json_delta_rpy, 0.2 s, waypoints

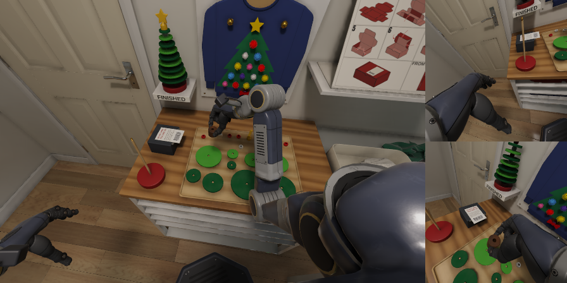R 495 -189 215, 0 39 -92, 100 -1 0, 14, tips 15 27 124, 16 66 126, 6 45 63, -10 42 56, -22 41 51. L 332 271 167, 0 -26 -97, -100 0 0, 96, tips 15 12 123, 21 -106 124, 4 -106 125, -13 -107 122, -28 -104 102. Base. Head -22 50. Camera 104 -28 656, 60 -24 -77, -37 -93 0

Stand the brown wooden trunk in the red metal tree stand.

{"right": {"position": {"x": 5.6, "y": 49.4, "z": 16.5}, "rotation": {"roll": 0.4, "pitch": -0.1, "yaw": 1.5}, "grip": 0.00, "thumb": {"thumb_x": 0.9, "thumb_y": 13.4, "thumb_z": -3.2}, "index": {"index_x": 1.6, "index_y": -13.3, "index_z": -3.4}, "middle": {"middle_x": 0.0, "middle_y": 0.0, "middle_z": -0.1}, "ring": {"ring_x": -0.2, "ring_y": 0.2, "ring_z": -0.2}, "little": {"little_x": 0.4, "little_y": 0.0, "little_z": -0.1}}, "left": {"position": {"x": 0.0, "y": -0.1, "z": 0.0}, "rotation": {"roll": -0.1, "pitch": 0.0, "yaw": 0.0}}}
